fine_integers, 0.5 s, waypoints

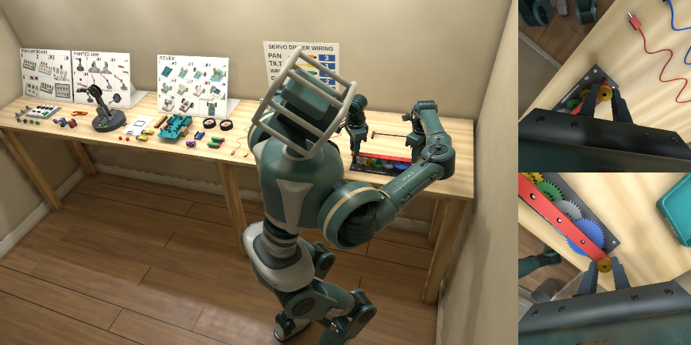R 544 43 79, -1 -1 -100, 98 18 -1, 25. L 391 218 78, -1 1 -100, 28 96 0, 25. Base. Camera -378 -743 1067, 26 71 -66, 88 -45 -14
54430,4331,7941,20115,24105,-181,2521,39061,21796,7778,-4456,-31009,-69,2519,0,0,0

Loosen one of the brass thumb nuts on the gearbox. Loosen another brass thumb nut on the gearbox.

54501,4332,7928,4389,31181,-31,1619,39187,21756,7703,12582,-28798,-35,1619,-11,-2,2
